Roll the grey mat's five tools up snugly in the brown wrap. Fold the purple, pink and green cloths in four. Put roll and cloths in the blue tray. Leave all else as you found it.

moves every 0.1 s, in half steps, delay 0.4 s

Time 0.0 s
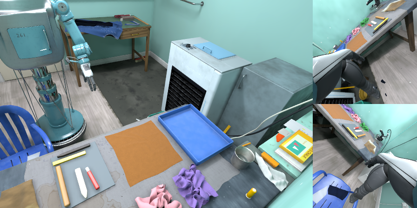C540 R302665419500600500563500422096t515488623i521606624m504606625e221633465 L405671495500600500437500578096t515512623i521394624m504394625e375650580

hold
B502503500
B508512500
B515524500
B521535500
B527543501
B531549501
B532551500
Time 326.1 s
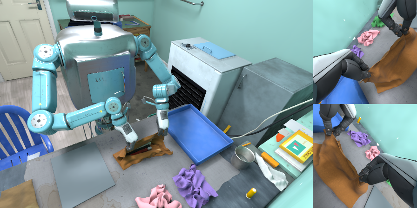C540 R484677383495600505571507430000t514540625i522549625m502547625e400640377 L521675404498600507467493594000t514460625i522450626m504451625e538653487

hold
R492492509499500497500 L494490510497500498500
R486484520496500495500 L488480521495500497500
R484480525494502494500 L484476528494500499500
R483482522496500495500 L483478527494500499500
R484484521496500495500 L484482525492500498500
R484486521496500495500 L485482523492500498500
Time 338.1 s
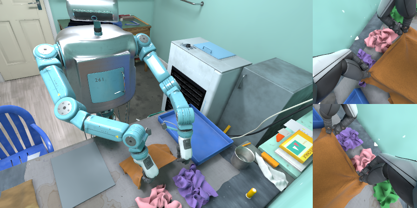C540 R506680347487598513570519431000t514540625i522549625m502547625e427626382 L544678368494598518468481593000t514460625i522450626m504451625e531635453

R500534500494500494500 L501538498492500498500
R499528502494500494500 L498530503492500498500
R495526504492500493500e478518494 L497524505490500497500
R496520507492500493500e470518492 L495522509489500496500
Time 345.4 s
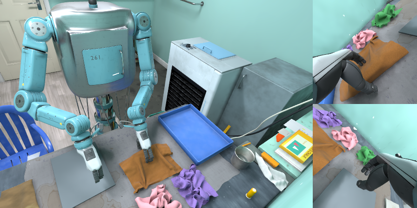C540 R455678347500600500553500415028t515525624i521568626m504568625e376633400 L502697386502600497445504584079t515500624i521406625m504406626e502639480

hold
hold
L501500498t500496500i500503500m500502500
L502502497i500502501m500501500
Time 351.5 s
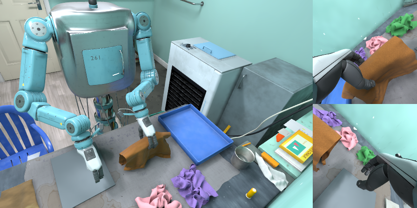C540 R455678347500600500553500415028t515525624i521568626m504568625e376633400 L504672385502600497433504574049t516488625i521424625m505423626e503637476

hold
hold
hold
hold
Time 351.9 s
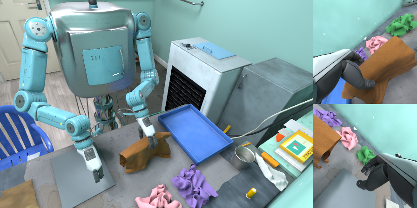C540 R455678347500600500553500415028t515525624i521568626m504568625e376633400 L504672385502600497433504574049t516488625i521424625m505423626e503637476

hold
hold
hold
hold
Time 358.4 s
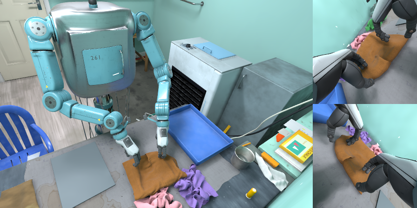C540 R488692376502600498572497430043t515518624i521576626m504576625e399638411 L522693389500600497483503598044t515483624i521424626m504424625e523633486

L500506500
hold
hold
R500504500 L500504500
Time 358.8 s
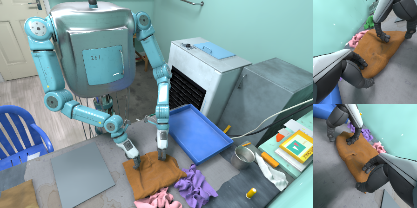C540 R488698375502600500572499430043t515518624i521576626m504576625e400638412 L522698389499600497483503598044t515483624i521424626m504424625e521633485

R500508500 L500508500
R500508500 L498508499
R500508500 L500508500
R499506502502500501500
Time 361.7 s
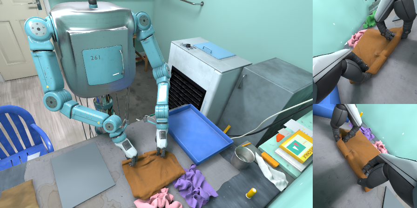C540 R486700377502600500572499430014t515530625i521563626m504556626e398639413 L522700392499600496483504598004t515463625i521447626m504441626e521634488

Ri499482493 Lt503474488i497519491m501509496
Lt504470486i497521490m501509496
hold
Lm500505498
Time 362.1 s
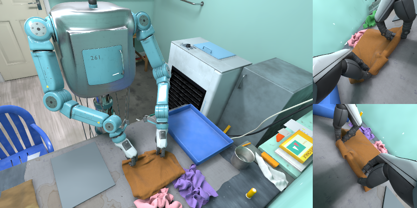C540 R486700377501600500572499430011t516532625i521561626m504556625e398639413 L522700392499600496483503598002t515462626i522449626m504441625e521634488

hold
hold
R499500502t501524490i499485494m500495497
R499498502t499510496i499496498m500503500
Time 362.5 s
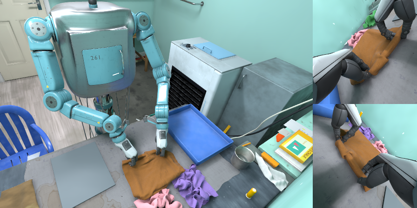C540 R486700377501600500572499430011t517532625i521561625m504555625e398639413 L522700392498600496483503598000t515461625i522449626m505447623e521634488

R500496500t498496499i500506500m500512501
Rt498491500i500509500m500514501
Rt498489501i500508500m500511501
Rm500505500
Rt500498500i500501500
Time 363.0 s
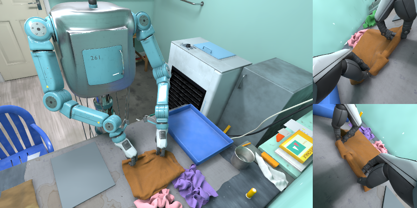C540 R486700378501600501572499430011t517532624i521562625m504556624e398639413 L522700392498600496483503598000t514460625i522449626m504447624e521634488

hold
hold
R500492500 L501496503
R500482500 L501484503
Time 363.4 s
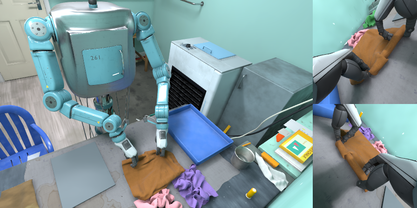C540 R486699378501600501572499430032t515523625i521571625m504570626e398639413 L522700392498600496483503598000t514460625i522449626m504447624e521634488

R499476502 L502474501
R497476501 L502470501t504473488
R497476501e490498490 L501468503e517492507
R497478501 L501470503
R496478500 L499466502500498500500
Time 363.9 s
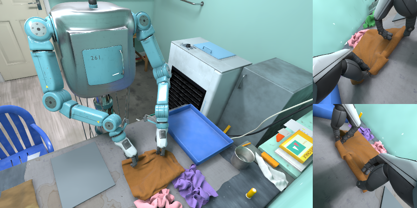C540 R486697377501600500572499430032t515523624i521570625m504570625e397639413 L522698392499600497483503598000t514460624i522449626m504447624e522634488

R493478501 L500462504
R488478500 L499456506500496500500
R484478500 L499452506501494498500
R482480499 L499454506499492497500
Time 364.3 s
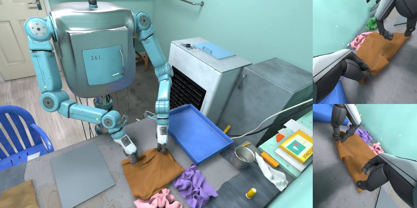C540 R485692378501600500572499430032t515523624i521570625m504570625e396638411 L522692393499600497483503598000t514459624i522449626m504447624e524633490

R482484499 L501458507499492497500
R487490499 L501470507499494497500
R493494501
hold
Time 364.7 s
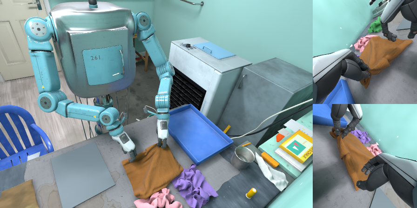C540 R483687378501600500572499430032t515523624i521570625m504570625e393638410 L522683394499600497480503598000t514459624i522449626m504447624e526632491

hold
hold
hold
hold
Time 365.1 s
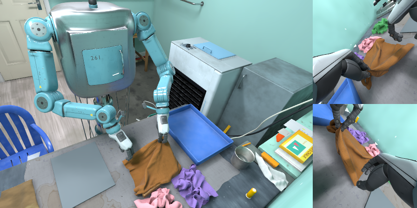C540 R480685378501600500572499430032t515523624i521570625m504570625e390639410 L522677395501600496476504597000t514459624i522449626m504447624e527632493

R497496485 L495496509500498500500
R494492469500504500500 L492490518500494500500
R492488461 L490490526500492500500
R492488461499506502500 L488492530502492501500
R492490461499506502500 L487494532502494501500
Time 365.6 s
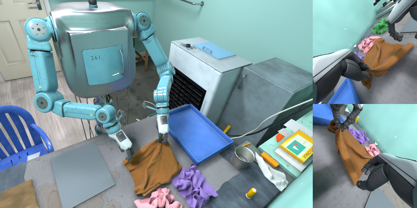C540 R480685378501600500572499430032t515523624i521570625m504570625e390639410 L522677395501600496476504597000t514459624i522449626m504447624e527632492

R494490462499506502500 L486496533500492500500
R496492466 L482498536500492500500
R499496469500504500500 L481500538500492500500
R503498474500504500500 L482502536500492500500
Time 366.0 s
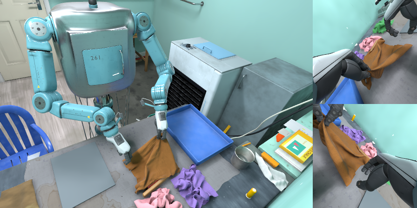C540 R479683372501600500570499429032t515523624i521570625m504570625e390637407 L520675399501600496472504596000t514459624i522449626m504447624e526633496

R505500480500504500500 L484506537500492500500
R507500483500504500500 L482510536500494500500e495504529
R506500485500504500500 L482512536502494501500
R505500487 L482514531
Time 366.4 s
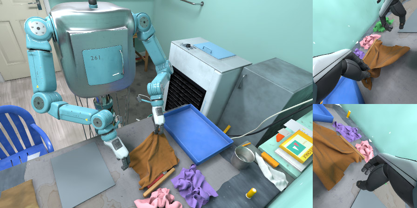C540 R477681363500600500567500426032t515523624i521570625m504570625e391635404 L516674407501600496466504594000t514459624i522449626m504447624e525635503

R503500490500502500500 L484514528500496500500
L490508517
hold
hold
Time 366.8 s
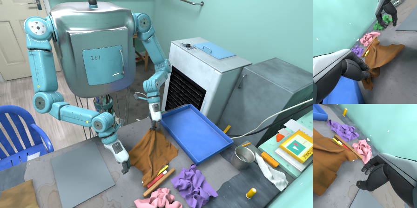C540 R479681359500600500565500424032t515523624i521570625m504570625e394634403 L512676415501600496461504592000t514459624i522449626m504447624e524636509

hold
R500500500 L500500500
hold
hold
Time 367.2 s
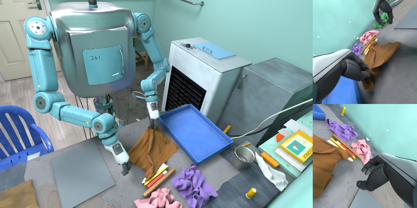C540 R479681358500600500564500424032t515523624i521570625m504570625e395633402 L510678419502600496459504591000t513459624i522449626m504447624e522637513

hold
L487502511503500502500
L474502522506500501500
L466502527508500502500
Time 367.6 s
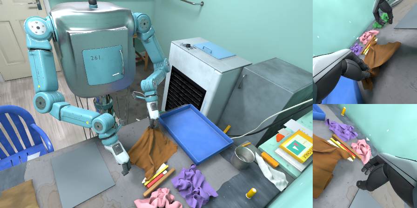C540 R479681358500600500564500424032t515523624i521570625m504570625e395633402 L510678419501600496459504591000t513459624i522449626m504447624e522637513

L465504526509500505500
L465508526509500505500
L466510524510500503500
L468514521510500503500
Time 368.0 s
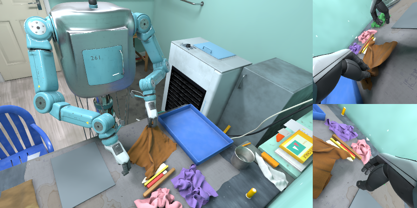C540 R479681358500600500564500424032t515523624i521570625m504570625e395633402 L508678421501600498459502591000t513459624i522449626m504447624e521638514

L468522516509500505500
L474532513509500505500
L479538509507500504500
L483538506505500503500
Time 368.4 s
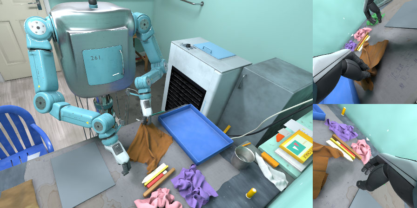C540 R479681358500600500564500424032t515523624i521570625m504570625e395633402 L500680427498600505459494591000t513459624i522449626m504447624e518639515

L485536506
L492522502502500501500e498500499
L497508501
hold
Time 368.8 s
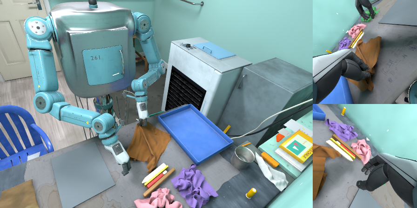C540 R479681358500600500564500424032t515523624i521570625m504570625e395633402 L494687430495599511460488591000t513459624i522449626m504447624e514641515

hold
L502498501
L510488499498500499500
L517476498497500498500
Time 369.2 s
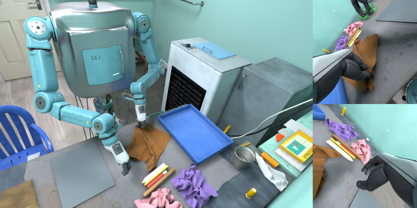C540 R479681358500600500564500424032t515523624i521570625m504570625e395633402 L493691431494599512460486591000t513459624i522449626m504447624e513641515

L522468498497500498500
L522466498497500498500
L521468496497500498500
L521468496497500498500
L521468496497500498500
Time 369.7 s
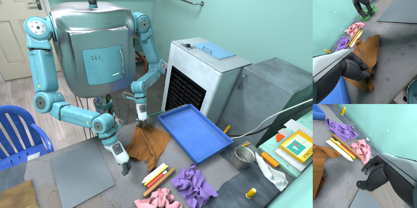C540 R479681358500600500564500424032t515523624i521570625m504570625e395633402 L494688430495599511460488591000t513459624i522449626m504447624e515641516

L521468496497500498500
L522468494497500498500
L522468494497500498500
L521468496497500498500
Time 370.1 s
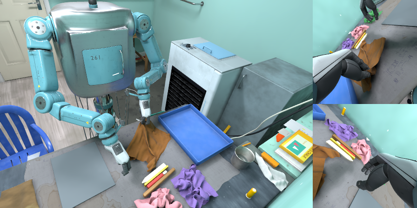C540 R479681358500600500565500424032t515523624i521570625m504570625e395633402 L499681430496600508460491591000t513459624i522449626m504447624e518639516

L522468494497500498500
L520468493497500498500
L520468493497500498500
L521468491497500498500
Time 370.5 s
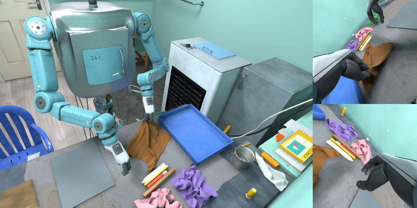C540 R479681358500600500564500424032t515523624i521570625m504570625e395633402 L503674428497600506460494591000t513459624i522449626m504447624e521637516

L521468491497500498500
L521470491497500498500
L518472492497500498500e517488494
L510484494e514492496
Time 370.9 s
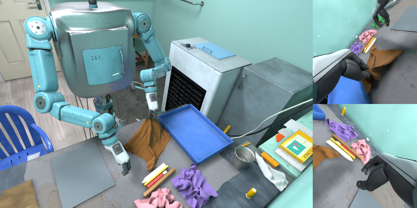C540 R479681358500600500564500424032t515523624i521570625m504570625e395633402 L507668427499600503459496591000t513459624i522449626m504447624e524636515

L503494499
hold
hold
hold
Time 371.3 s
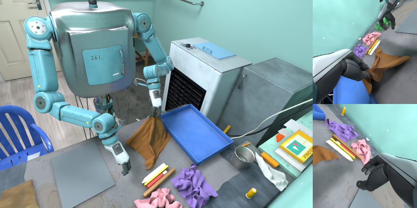C540 R479681358500600500564500424032t515523624i521570625m504570625e395633402 L512662425500600501460500591000t513459624i522449626m504447624e527634513

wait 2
L507486495496500500500
L516472493490500497500
L523464492490498494500
L523466492491498495500
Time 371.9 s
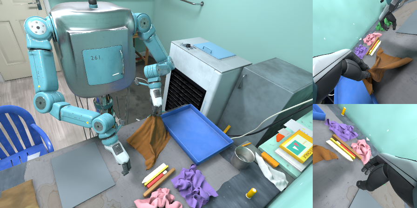C540 R479681358500600500565500424032t515523624i521570625m504570625e395633402 L513660425500600500460500591000t513459624i522449626m504447624e528633513

L521466491490500497500
L523466492489500496500
L523466492490500494500
L524468490490500494500
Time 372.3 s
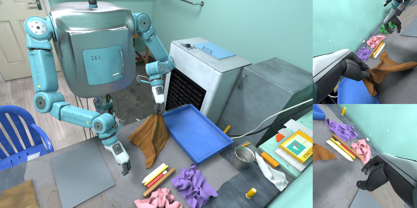C540 R479681358500600500565500424032t515523624i521570625m504570625e395633402 L516655423503600494459507591000t513459624i522449626m504447624e530632513

L524468490490500497500
L525470491490500497500
L525470491490500494500
L525470491490500494500
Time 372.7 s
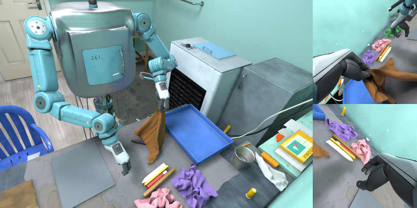C540 R479681358500600500564500424032t515523624i521570625m504570625e395633402 L521648421506599487459515590000t513459624i522449626m504447624e532630514

L526470490491500495500
L525474491490500497500
L517484494
L505496498498500499500
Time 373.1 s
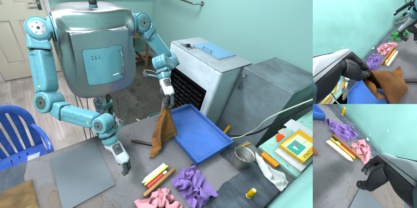C540 R479681358500600500564500424032t515523624i521570625m504570625e395633402 L526642419509598480460522589000t513459624i522449626m504447624e535628514

hold
hold
hold
hold
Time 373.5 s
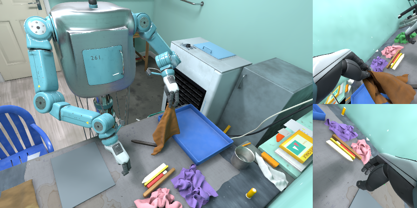C540 R479681358500600500564500424032t515523624i521570625m504570625e395633402 L531637417511596474461528588000t513459624i522449626m504447624e537626515

hold
hold
hold
hold
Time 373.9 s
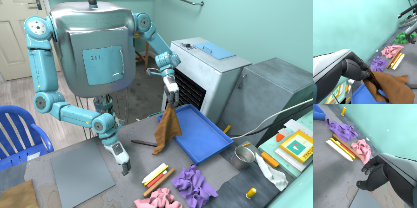C540 R479681358500600500564500424032t515523624i521570625m504570625e395633402 L531637417512596474461528588000t513459624i522449626m504447624e537626515

hold
hold
hold
hold
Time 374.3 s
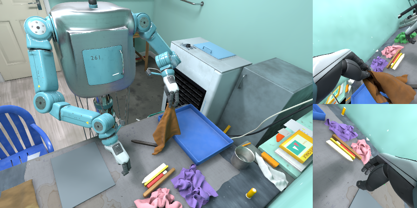C540 R479681358500600500564500424032t515523624i521570625m504570625e395633402 L531637417511596474461528588000t513459624i522449626m504447624e537626515

hold
hold
hold
hold
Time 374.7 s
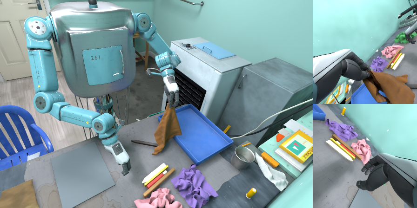C540 R479681358500600500564500424032t515523624i521570625m504570625e395633402 L531637417511596474461528588000t513459624i522449626m504447624e537626515

hold
hold
hold
hold
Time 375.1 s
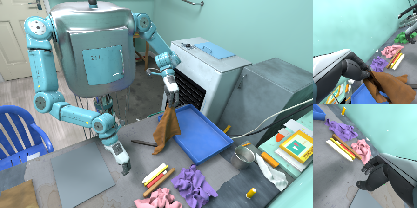C540 R479681358500600500564500424032t515523624i521570625m504570625e395633402 L531637417511596474461528588000t513459624i522449626m504447624e537626515

hold
hold
hold
hold
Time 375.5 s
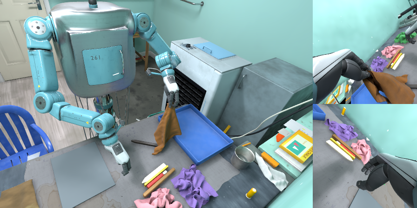C540 R479681358500600500564500424032t515523624i521570625m504570625e395633402 L531637417511596474461528588000t513459624i522449626m504447624e537626515

hold
hold
hold
hold
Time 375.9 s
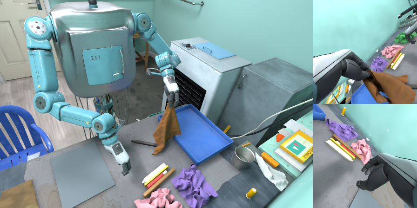C540 R479681358500600500564500424032t515523624i521570625m504570625e395633402 L531637417511596474461528588000t513459624i522449626m504447624e537626515

hold
hold
hold
hold
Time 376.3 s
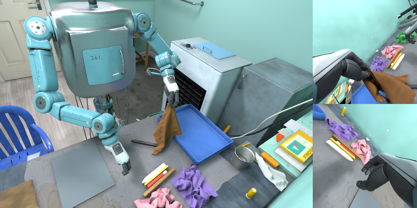C540 R479681358500600500564500424032t515523624i521570625m504570625e395633402 L531637417511596474461528588000t513459624i522449626m504447624e537626515

hold
hold
hold
hold
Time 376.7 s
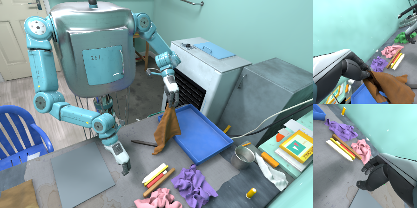C540 R479681358500600500564500424032t515523624i521570625m504570625e395633402 L531637417511596474461528588000t513459624i522449626m504447624e537626515

hold
hold
hold
hold
hold
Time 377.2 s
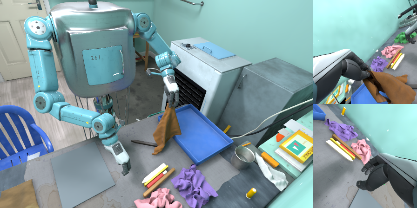C540 R479681358500600500564500424032t515523624i521570625m504570625e395633402 L531637417511596474461528588000t513459624i522449626m504447624e537626515

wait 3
Re496494491
Re490482474
Re485470457
Re486464451
